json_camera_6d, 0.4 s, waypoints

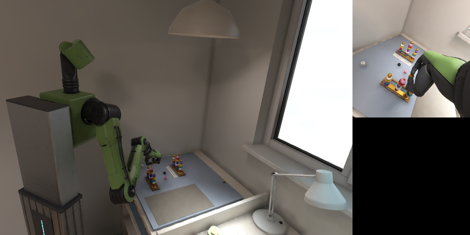R -142 285 1280, -12 88 45, 82 -17 54, 3, tips 18 33 106, 19 58 108, 6 44 67, -10 42 59. Base. Camera 1624, 7 -94 -33
{"arm": {"position": [-0.142, 0.285, 1.280], "rotation": [-0.556, -0.439, 0.706, 0.823, -0.166, 0.544], "gripper": 0.003, "thumb": [0.018, 0.033, 0.106], "index": [0.019, 0.058, 0.108], "middle": [0.006, 0.044, 0.067], "ring": [-0.010, 0.042, 0.059]}, "base": [0.000, 0.000, 0.000]}

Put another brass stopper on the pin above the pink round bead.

{"arm": {"position": [-0.149, 0.294, 1.292], "rotation": [-0.617, -0.422, 0.664, 0.778, -0.203, 0.594], "gripper": 0.001, "thumb": [0.019, 0.035, 0.105], "index": [0.019, 0.054, 0.106], "middle": [0.006, 0.044, 0.067], "ring": [-0.010, 0.041, 0.060]}, "base": [0.000, 0.000, -0.001]}
